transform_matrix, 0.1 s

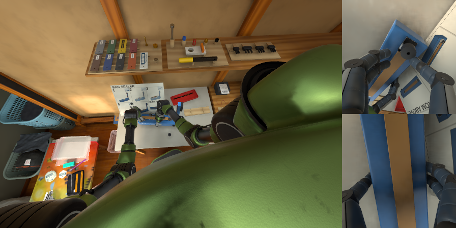R 474 -83 43, 30 18 -94, 84 -52 17, 81, tips 0 -50 145, 12 48 147, -12 48 147. L 529 23 97, -2 -17 -99, 100 -6 -1, 34, tips 0 28 146, 12 -23 146, -12 -23 147. Base. Head -27 66. Camera 88 -28 997, 36 -19 -91, -46 -89 0
right matrix: 0.453 0.840 0.298 0.474 0.836 -0.516 0.185 -0.083 0.309 0.165 -0.937 0.043; gripper: 0.081; thumb: 0.000 -0.050 0.145; index: 0.012 0.048 0.147; middle: -0.012 0.048 0.147
left matrix: 0.057 0.998 -0.016 0.529 0.984 -0.059 -0.168 0.023 -0.168 -0.006 -0.986 0.097; gripper: 0.034; thumb: 0.000 0.028 0.146; index: 0.012 -0.023 0.146; middle: -0.012 -0.023 0.147
base: 0.000 0.000 0.000
head: -0.477 1.152

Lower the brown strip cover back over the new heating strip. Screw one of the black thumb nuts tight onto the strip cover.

right matrix: 0.452 0.840 0.302 0.474 0.836 -0.516 0.184 -0.084 0.310 0.169 -0.936 0.043; gripper: 0.066; thumb: 0.000 -0.033 0.145; index: 0.012 0.037 0.146; middle: -0.012 0.036 0.146
left matrix: 0.057 0.998 -0.018 0.505 0.984 -0.060 -0.169 0.030 -0.169 -0.008 -0.986 0.097; gripper: 0.029; thumb: 0.000 0.023 0.145; middle: -0.012 -0.022 0.146
